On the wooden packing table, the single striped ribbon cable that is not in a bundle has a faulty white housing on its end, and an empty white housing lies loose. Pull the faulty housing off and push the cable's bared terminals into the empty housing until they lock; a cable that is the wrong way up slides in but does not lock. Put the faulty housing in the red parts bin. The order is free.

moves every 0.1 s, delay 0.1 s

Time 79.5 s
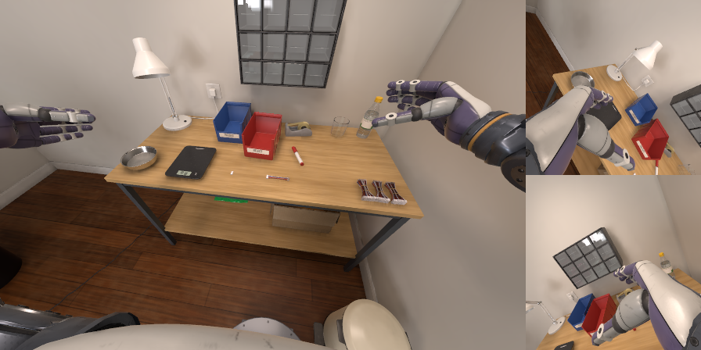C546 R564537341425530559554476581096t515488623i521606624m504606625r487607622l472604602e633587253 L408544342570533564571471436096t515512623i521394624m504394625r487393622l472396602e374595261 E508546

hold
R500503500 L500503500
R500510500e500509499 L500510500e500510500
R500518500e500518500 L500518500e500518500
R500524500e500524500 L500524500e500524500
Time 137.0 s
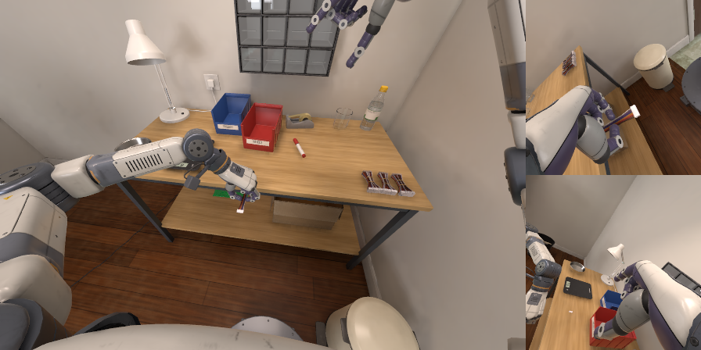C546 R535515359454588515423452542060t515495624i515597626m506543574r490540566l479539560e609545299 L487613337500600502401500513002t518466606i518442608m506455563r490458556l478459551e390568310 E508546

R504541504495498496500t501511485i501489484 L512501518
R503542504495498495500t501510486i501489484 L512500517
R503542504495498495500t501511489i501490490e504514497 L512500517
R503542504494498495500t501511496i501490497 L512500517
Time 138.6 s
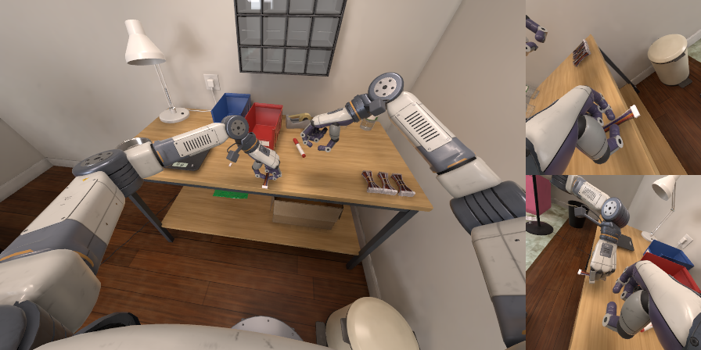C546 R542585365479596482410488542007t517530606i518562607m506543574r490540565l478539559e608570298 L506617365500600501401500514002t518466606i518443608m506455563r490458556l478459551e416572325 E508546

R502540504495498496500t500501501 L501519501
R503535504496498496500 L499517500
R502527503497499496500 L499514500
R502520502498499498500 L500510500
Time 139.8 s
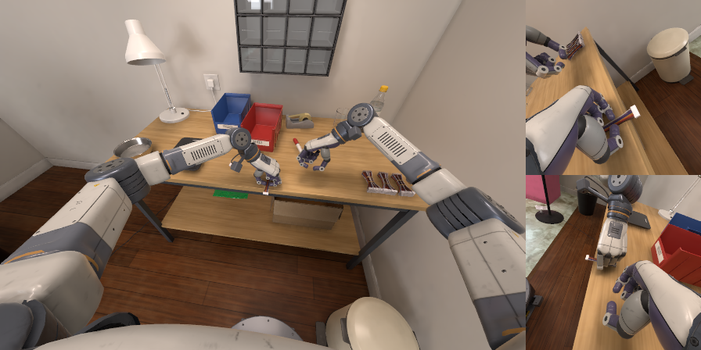C546 R543607366488595472408500540006t517531607i518562607m506543574r490540566l478539559e603576299 L507628366500600502401500514002t517466606i518443608m506455563r490458556l478459551e418577324 E508546

Lt500501499i500499500r500501501
Lt500503500i499496500
Lt500505500i499494500
Lt500506500i499490500m500501505r500501502l500501503
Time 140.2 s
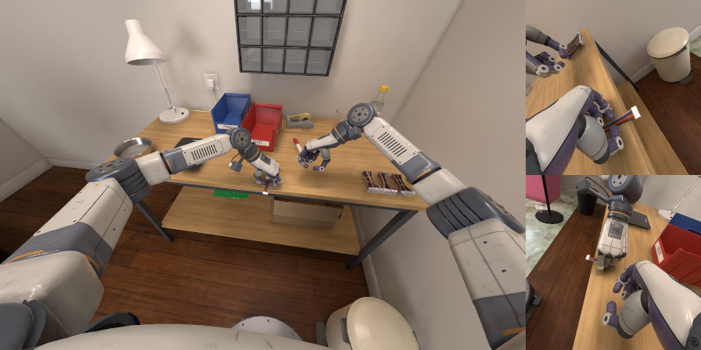C546 R543607367488595472408500540006t517531607i518562607m506543574r490540566l478539559e603576299 L507628366500600502401500514004t517468606i518441607m506455563r490458557l478459551e418577324 E508546

Li499490500m500500506r500501506
Li499492500m500500506l501502506
Li499495501m500500506l500501504
Lm500501506r500500505l501501505
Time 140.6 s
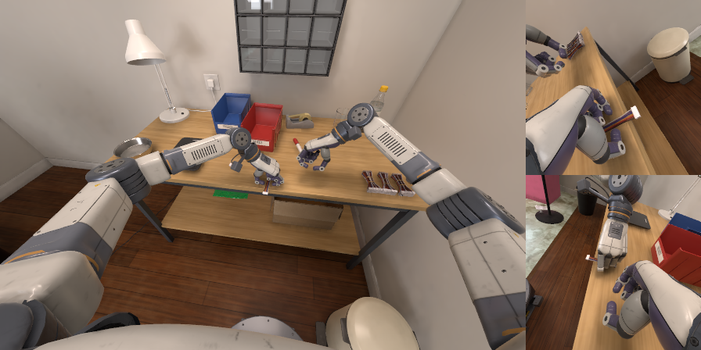C546 R543607367488595472408500540006t517531607i518562607m506543574r490540566l478539559e603576300 L507628366500600502401500514015t517473606i517431607m506456569r490459562l479460555e418577324 E508546

Lt500497499i500503500m500500503r500500503l500500502
Lt501494499i501506499m500500497r500500499l501500499
Lm500500497
Lm500500497r500500497l501499497
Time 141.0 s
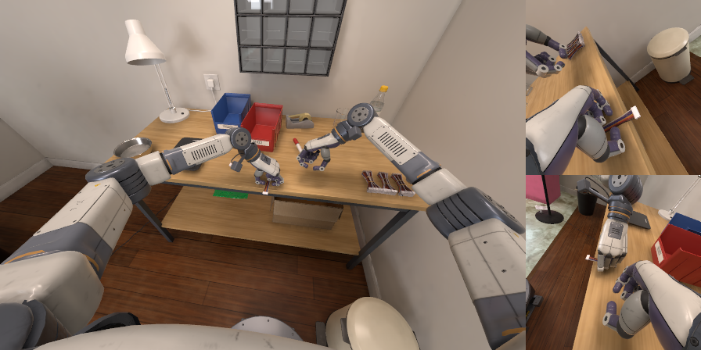C546 R543607367488595472408500540006t517531607i518562607m506543574r490540566l478539559e603576299 L507628366500600502401500514009t518469605i518434607m506456571r490459564l479461557e418577324 E508546

L501496500t499504501i499498501m500500504r500500502l500500502
L501491500m500500504r500500502l500500503e499492502
L500482499501499499500m500500502
L498474497503496498500m500500501r500500502
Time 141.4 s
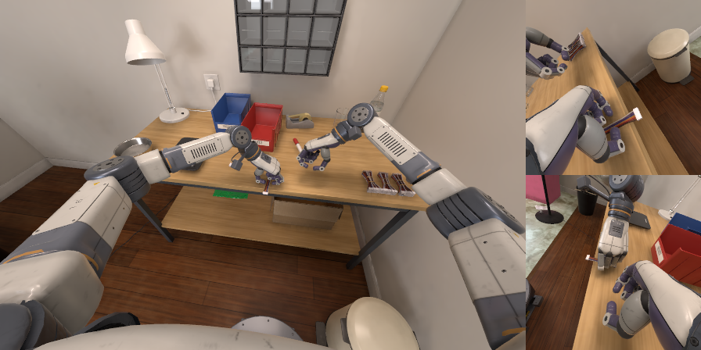C546 R543607366488595472408500540006t517531607i518562607m506543574r490540566l478539559e603576299 L507626366500600502401500514011t517471606i517433607m506457574r490459565l479461558e418576325 E508546

L497472493506491496500t500499500i500501500
L497479488510486493500t501496499i501504499m500500499r500500499l500500499
L497487485513482491500t500499500i500501500m500499500r499500500l500500501
L496493483514481490500t500498499i500502499m500500499r500500499l500500499
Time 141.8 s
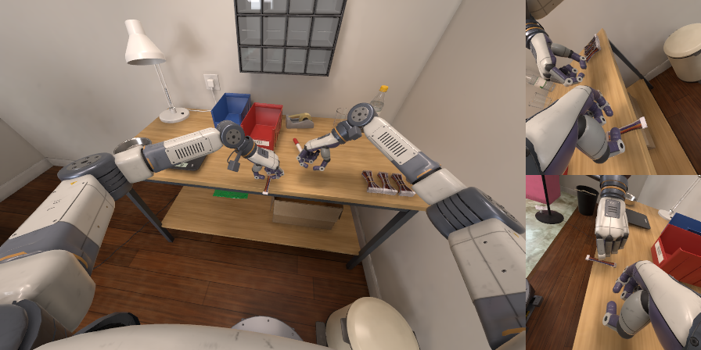C546 R543607367488595472408500540006t517531607i518562607m506543574r490540566l478539559e603576299 L506616364506599513400506500009t517470606i518435607m506457573r490460565l479460559e410572322 E508546

L497495483514481490500t500501500i500500501m500500501r500500501l500500501
L497497483513481490500t500499499i500503499m500500499r500500499l500500499
L498498484513481490500t501496499i501505499m500500497r500500497l500500497
L498499485514481490500t500500501i500501500m500500501r500500501l501500500
